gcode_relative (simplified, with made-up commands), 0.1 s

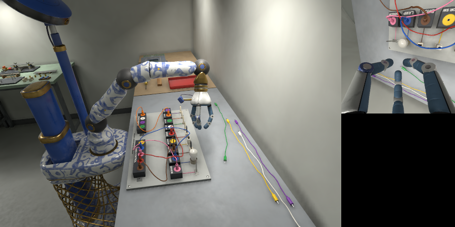R 576 -213 185, -10 -44 -89, 42 79 -44, 26, tips 0 -21 147, 18 11 146, -18 11 147. Base. Camera 412 -934 702, 4 85 -52, 99 -9 -7

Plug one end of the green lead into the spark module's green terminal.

G91 G1 X23.6 Y4.7 Z-14.9 A-5.2 B2.5 C4.4 S26.2
